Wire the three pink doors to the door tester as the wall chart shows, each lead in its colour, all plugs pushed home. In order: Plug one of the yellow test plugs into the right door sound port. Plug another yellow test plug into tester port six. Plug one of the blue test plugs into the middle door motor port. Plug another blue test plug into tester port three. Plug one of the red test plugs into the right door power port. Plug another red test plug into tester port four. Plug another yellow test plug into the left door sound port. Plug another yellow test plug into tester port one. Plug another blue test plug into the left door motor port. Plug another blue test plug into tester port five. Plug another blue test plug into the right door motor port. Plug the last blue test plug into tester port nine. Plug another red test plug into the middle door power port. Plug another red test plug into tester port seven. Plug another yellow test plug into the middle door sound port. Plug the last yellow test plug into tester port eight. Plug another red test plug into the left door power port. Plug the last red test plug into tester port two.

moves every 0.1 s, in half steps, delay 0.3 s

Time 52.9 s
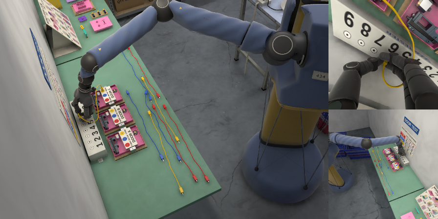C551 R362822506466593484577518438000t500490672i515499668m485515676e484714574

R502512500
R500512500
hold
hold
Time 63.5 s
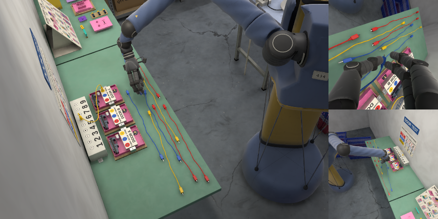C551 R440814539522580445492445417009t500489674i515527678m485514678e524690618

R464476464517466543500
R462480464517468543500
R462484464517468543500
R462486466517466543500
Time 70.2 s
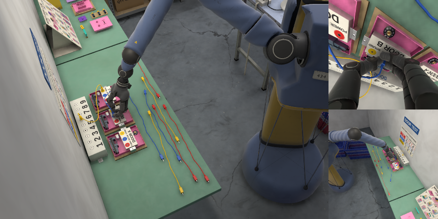C551 R406829514464590475576514437000t500489673i515500669m485514677e504678586

R508476502t500499500i500501500m500501500
R513456509t500498500i500502501m500502500
R523426521t500497499i500504500m500502499
R530408534502500498500t500497500i500506502m500503500
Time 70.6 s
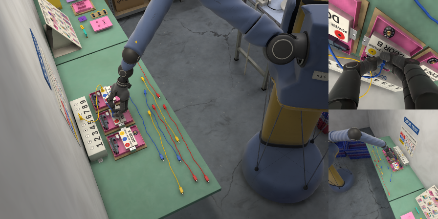C551 R407827514464590475576513437000t500487674i515500669m485515678e505677587

R525408556512494493500t500495502i500511505m500504500
R516422571525484483500t500495503i500513507e522442465
R505446580536478476500t500495503i500512506e495470456
R499464582540476472500i500508503e470500458
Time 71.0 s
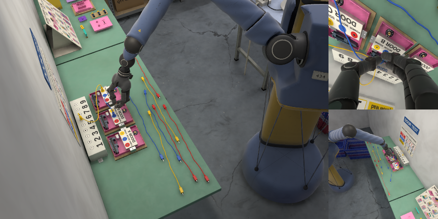C551 R411810522465591478578515439006t500484674i515507672m485518678e516664590

R497478576540478472500t500498501i500505502m500501501e455518455
R498484572538480474500t500498500i500503501e447520445
R500490568538480476500e445510419
R500494566538480476500
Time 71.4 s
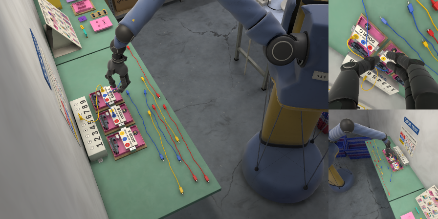C551 R412802540484599499589514457017t500479677i515518677m485520678e515660583

R500498566536480476500
R498502564535480478500
R496506566535482478500
R498508566535482478500
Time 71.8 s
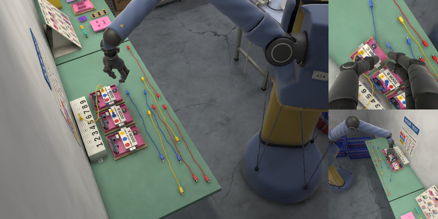C551 R412801555499597523596507474020t500478676i515520678m485521678e506659566

R498510566535480478500
R498514568535480478500
R498516568535480478500
R498520568535478478500
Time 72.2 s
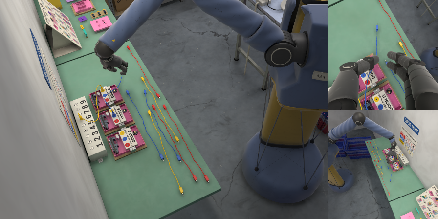C551 R411802570509588546599496488020t500478676i515520678m485521678e497662544

R500524568535478478500
R498528566535480480500
R498530566537480478500
R496536566537478478500
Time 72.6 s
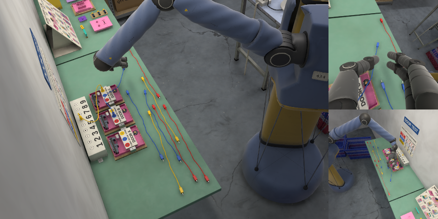C551 R410806584513572568598481501020t500478676i515520678m485521678e488674527

R496544566535478478500
R496554564531480482500
R496570562521488489500
R495578554510494495500
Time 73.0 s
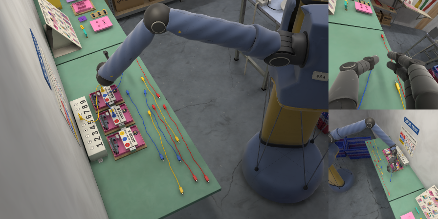C551 R409814598512550586593464508020t500478676i515520678m485521678e479692516

R498568536
R501546516
R502520502
hold
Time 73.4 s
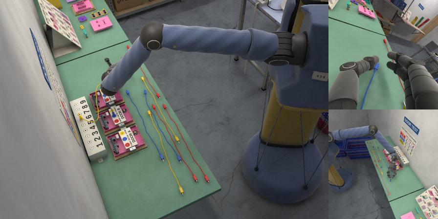C551 R407829609510541591590458509020t500478676i515520678m485520678e474711519

hold
R502498502500498500500
hold
hold
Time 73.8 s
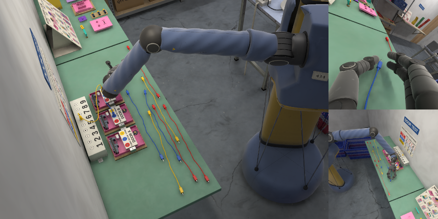C551 R407832609509541591590458509020t500478676i515520678m485520678e473714520

R504508502m500499499
R506518504t500504499i500497499m500496499
R506522504t500502500i500498500m500498500
R504520504t500504499i500497499m500497499
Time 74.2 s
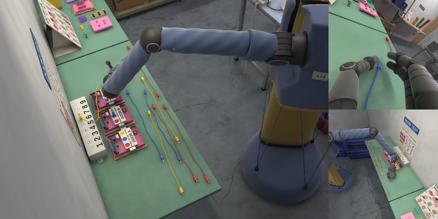C551 R407833609509540591590458510020t500478676i515520678m485520678e473714520

R504516502t500500501i500500501m500500501
R504512500t500503499i500498499m500497499
R502506500t500499501i500501501m500501501
R502504502m500501500
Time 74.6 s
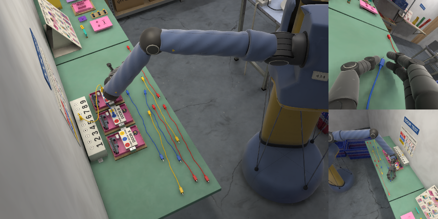C551 R407838610509540591590458510014t500481676i515518677m485517678e472719522

hold
hold
Ri500508500m500485494
Rt500506501
